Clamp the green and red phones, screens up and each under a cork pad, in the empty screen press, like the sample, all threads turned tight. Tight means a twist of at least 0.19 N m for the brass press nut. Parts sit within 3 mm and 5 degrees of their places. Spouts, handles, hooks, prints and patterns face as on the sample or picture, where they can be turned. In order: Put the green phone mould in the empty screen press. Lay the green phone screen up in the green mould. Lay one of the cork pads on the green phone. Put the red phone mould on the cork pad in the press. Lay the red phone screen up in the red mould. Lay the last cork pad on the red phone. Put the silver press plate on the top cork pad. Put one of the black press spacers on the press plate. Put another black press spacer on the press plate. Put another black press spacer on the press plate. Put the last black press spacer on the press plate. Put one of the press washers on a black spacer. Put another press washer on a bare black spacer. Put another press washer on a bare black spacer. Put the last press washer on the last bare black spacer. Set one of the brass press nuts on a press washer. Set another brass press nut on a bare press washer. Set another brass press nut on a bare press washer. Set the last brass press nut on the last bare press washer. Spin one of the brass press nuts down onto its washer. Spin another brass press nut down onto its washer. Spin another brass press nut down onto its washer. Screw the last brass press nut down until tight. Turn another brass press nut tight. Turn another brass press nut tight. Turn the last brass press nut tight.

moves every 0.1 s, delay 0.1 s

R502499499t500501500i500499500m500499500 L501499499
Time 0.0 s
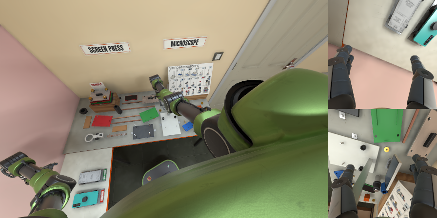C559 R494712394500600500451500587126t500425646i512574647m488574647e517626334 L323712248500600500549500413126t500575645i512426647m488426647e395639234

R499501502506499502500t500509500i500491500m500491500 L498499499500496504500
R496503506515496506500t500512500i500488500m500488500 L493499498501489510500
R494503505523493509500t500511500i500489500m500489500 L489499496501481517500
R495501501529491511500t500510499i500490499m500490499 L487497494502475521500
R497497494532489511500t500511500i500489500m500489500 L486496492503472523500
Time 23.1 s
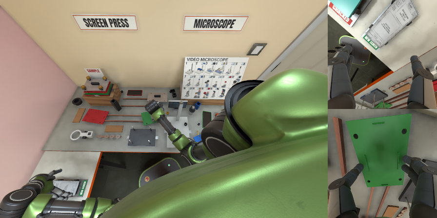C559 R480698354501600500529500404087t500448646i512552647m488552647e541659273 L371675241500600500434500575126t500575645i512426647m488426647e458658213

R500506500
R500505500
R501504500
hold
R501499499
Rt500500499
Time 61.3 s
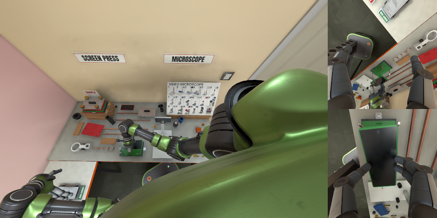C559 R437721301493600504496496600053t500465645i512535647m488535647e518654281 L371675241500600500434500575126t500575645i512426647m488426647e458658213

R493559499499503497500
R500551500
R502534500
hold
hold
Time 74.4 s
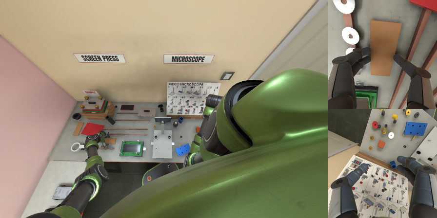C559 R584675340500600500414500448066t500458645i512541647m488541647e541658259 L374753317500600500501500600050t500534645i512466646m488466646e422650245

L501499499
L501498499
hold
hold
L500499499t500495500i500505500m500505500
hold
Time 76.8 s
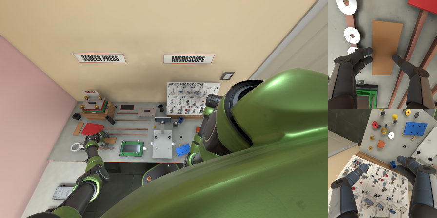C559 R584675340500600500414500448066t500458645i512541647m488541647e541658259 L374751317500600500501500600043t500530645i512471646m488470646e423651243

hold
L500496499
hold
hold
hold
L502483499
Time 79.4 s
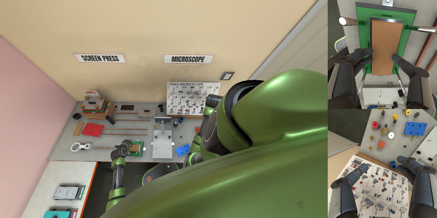C559 R584675340500600500414500448066t500458645i512541647m488541647e541658259 L431743299501600506502494600042t500530645i512471646m488471646e452658200

hold
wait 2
L500500499
L501501500
L501503500
L501503500
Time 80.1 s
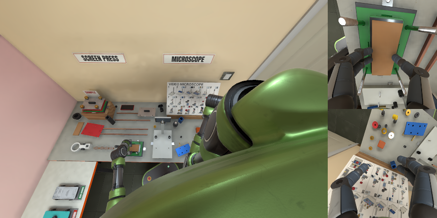C559 R583675340500600500414500448066t500458645i512541647m488541647e540658259 L431744299501600506502494600042t500530645i512471646m488471646e452658201

L501504500
L501505499
L500505499
hold
L500501499
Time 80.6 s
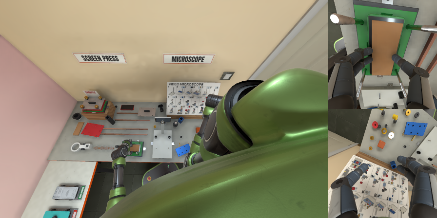C559 R584675340500600500414500448066t500458645i512541647m488541647e540658259 L431746299501600506502494600042t500530645i512471646m488471646e451658201

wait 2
Lt500494499i500504500m500504500
L500499499t500501500i500501500m500501500
Lt500502500i500498500m500498500
L500498499t500503500i500497500m500497500
L500495499t500504500i500496500m500496500
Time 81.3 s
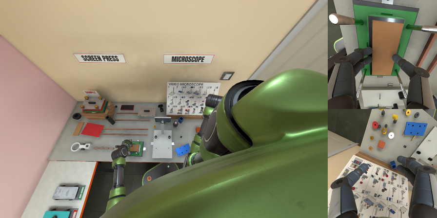C559 R583675340500600500414500448066t500458645i512541647m488541647e540658259 L431746299501600506502494600044t500531645i512470646m488470646e451658201

L500490499t500504500i500495500m500495500
L500483499t500504500
L500476499500499500500
L500470499
L500467499
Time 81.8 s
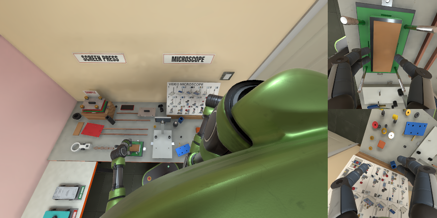C559 R584675340500600500414500448066t500458645i512541647m488541647e540658259 L431740299501600506502494600054t500536645i512465646m488465646e452657199

L500466499
L501467499
L500476499
hold
hold
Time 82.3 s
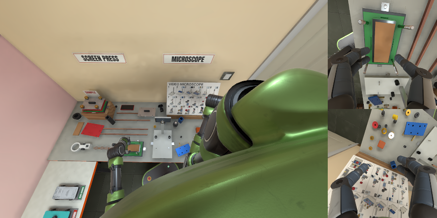C559 R583675340500600500414500448066t500458645i512541647m488541647e540658259 L431729299501600506501494600055t500537645i512465646m488464646e453657197

L500498499
hold
hold
L488494506500501500500t500505500i500495500m500495500
L474487513t500513500i500487500m500487500
L457479523500502500500
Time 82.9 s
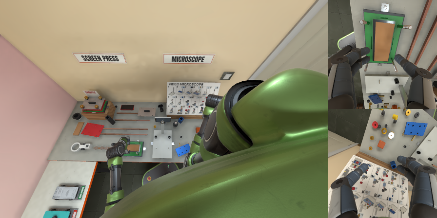C559 R583675340500600500414500448066t500458645i512541647m488541647e540658260 L430727300501600506502494600059t500539645i512462646m488462646e453657199

L445473529499502500500
L437470533499503500500t500503500
L432468534498504501500
L431467534498504501500
L431466534499505501500
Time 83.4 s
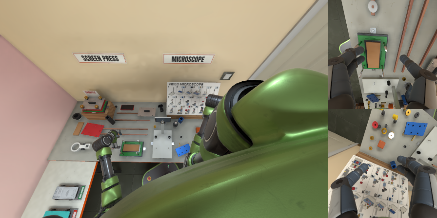C559 R583675340500600500414500448066t500458645i512541647m488541647e540658259 L411718310501600505505495600080t500549645i512452646m488452646e449659213

L431466534499505501500
L431466534499505501500
L431466535498504501500
L431465535498504501500
L432465535499504500500
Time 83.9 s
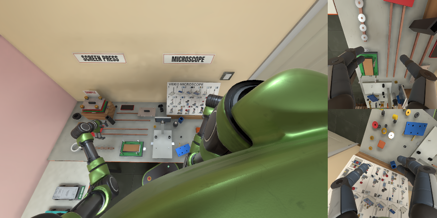C559 R584675340500600500414500448066t500458645i512541647m488541647e541658259 L381704325500600502512498599080t500549645i512452646m488452646e429653240

L432466534499504500500
L434467533499504501500
L438468531499503501500
L447472526
L458477520
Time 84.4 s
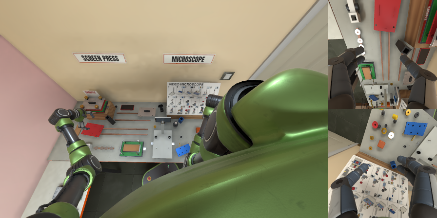C559 R584675340500600500414500448066t500458645i512541647m488541647e541658259 L356692339500600500517500599080t500549645i512452646m488452646e409638258

L474485512500501500500
hold
hold
hold
hold
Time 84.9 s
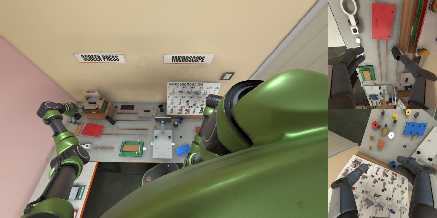C559 R584675340500600500414500448066t500458645i512541647m488541647e541658259 L347687343501600500518500598080t500549645i512452646m488452646e403632263

hold
B501501500
B505508500
B512521500
B517532500
B518533500
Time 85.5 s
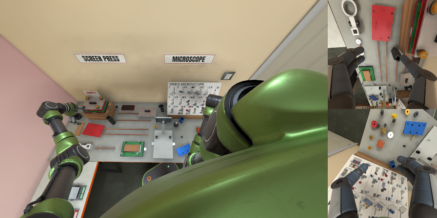C559 R582676340499600500414499448066t500458645i512541647m488541647e538658259 L346686343500600500518500598080t500549645i512452646m488452646e400632263

B513524500
hold
hold
hold
hold
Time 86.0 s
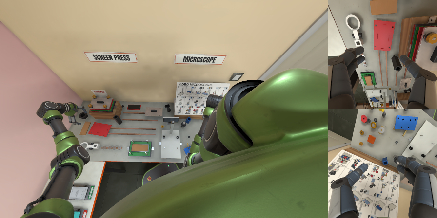C559 R587674340501600500414501448066t500458645i512541647m488541647e546658259 L350689343501600500518500598080t500549645i512452646m488452646e409632262

hold
hold
hold
hold
hold
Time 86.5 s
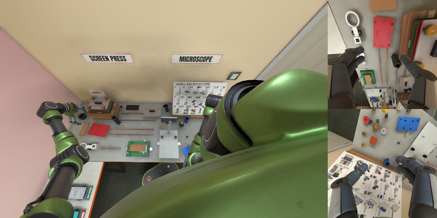C559 R583675340500600500414500448066t500458645i512541647m488541647e541658259 L347688343500600500518500598080t500549645i512452646m488452646e402632263

hold
hold
hold
L500500500
L499500499
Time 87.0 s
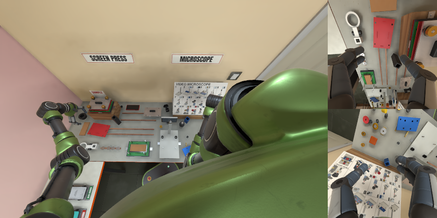C559 R584675340500600500414500448066t500458645i512541647m488541647e540658259 L347687343500600500518500598080t500549645i512452646m488452646e402632263

R499501499 L499502499
R500506499e500507500 L500506498e500506500
R501513498e500514500 L501512498e499513501
R502520498e501522501 L502519498e499521501
R501527499e500526500 L501525499e499525501
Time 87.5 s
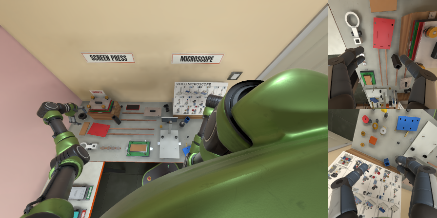C559 R584676340500600500414500448066t500458645i512541647m488541647e541659259 L347688343500600500518500598080t500549645i512452646m488452646e403633263

R501533499e500528499 L501532500e499527501
R500534500e500529499 L500534500e499528501
R500533499e500529499 L500533499e499528501
R501531499e500529499 L501531499e499528501
R501529499e500529500 L501528499e499528501
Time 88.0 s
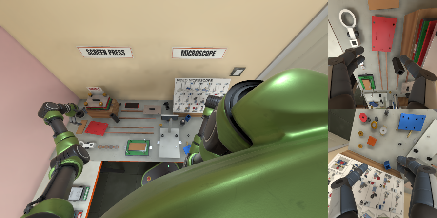C559 R584677340500600500414500448066t500458645i512541647m488541647e541658258 L347689343500600500518500598080t500549645i512452646m488452646e403632262

R501528499e500529501 L501528499e499528501
R501529499e501529501 L501528499e499528501
R501528499e501529501 L500527499e499528501
R500528499e501529501 L500527499e499528501
R500528499e500529501 L500528499e499528501
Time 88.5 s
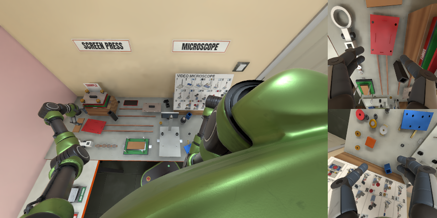C559 R584677340500600500414500448066t500458645i512541647m488541647e540658258 L347689343500600500518500598080t500549645i512452646m488452646e403632263

R500529499e500529501 L501528499e499528501
R501529499e500529501 L501528499e499528501
R501529499e500529501 L501528499e500528501
R501527499e501529501 L501527499e499528501
R501528499e501529501 L501527499e499528501
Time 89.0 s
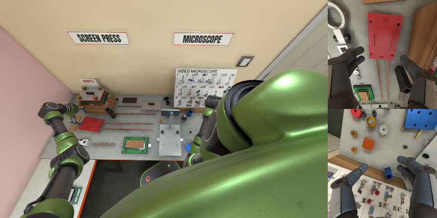C559 R584677340500600500414500448066t500458645i512541647m488541647e540659258 L347689343500600500518500598080t500549645i512452646m488452646e403633263

R501528499e501529501 L501527499e499528501
R500528499e501529501 L501527499e499528501
R500525499e501529503 L500524499e499528501
R500519499e502527504 L500519499e499525501
R501512499e502519504 L500512499e499517501
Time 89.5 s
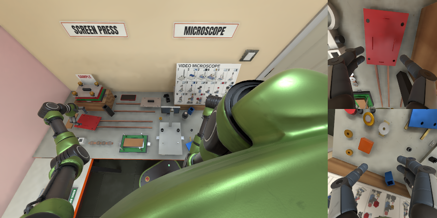C559 R584677340500600500414500448066t500458645i512541647m488541647e540658258 L347689343500600500518500598080t500549645i512452646m488452646e403632263

hold
hold
L501500499
hold
hold
R500500500 L500509500
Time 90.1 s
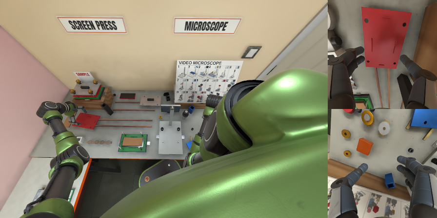C559 R584675340500600500414500448066t500458645i512541647m488541647e541658259 L347687343500600500518500598080t500549645i512452646m488452646e403632263

L499517501
L499517501
hold
hold
L501501499
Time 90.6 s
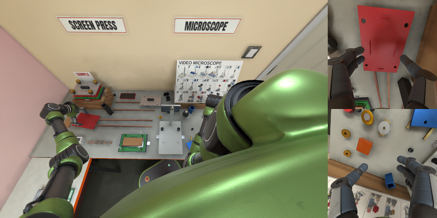C559 R584675340500600500414500448066t500458645i512541647m488541647e541658259 L347692344501600500518500598080t500549645i512452646m488452646e402631263

hold
hold
hold
L500501500499500500500
L500503500497500501500
L500504501496499501500
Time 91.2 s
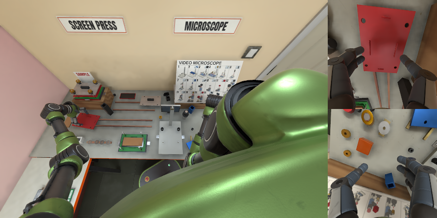C559 R584675340500600500414500448066t500458645i512541647m488541647e541658259 L347693344500600499518501598080t500549645i512452646m488452646e402631264

L500506501495499501500
L500506501495499500500
L500506501495500500500
L500506501
L500506500498500500500
